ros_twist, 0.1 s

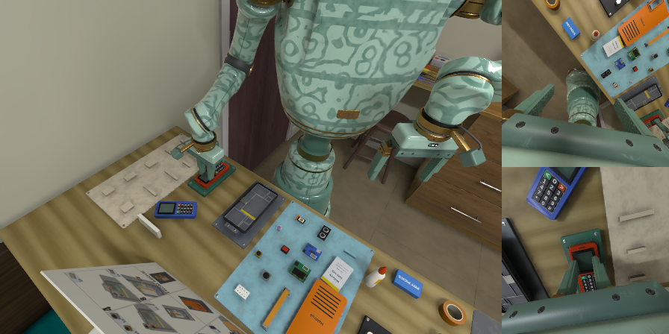R 157 -382 866, 0 0 -100, -63 -78 0, 26. L 343 60 1086, 0 0 -100, 0 -100 0, 110. Base. Camera 708 -303 1483, -69 7 -72, 3 100 7

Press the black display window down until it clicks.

right_twist: {linear: {x: -0.004, y: -0.002, z: 0.001}, angular: {x: 0.00, y: 0.00, z: 0.00}}
right_gripper: {position: 0.026}
left_twist: {linear: {x: 0.000, y: 0.000, z: 0.000}, angular: {x: 0.00, y: 0.00, z: 0.00}}
left_gripper: {position: 0.110}
cmd_vel: {linear: {x: 0.000, y: 0.000}, angular: {z: 0.00}}
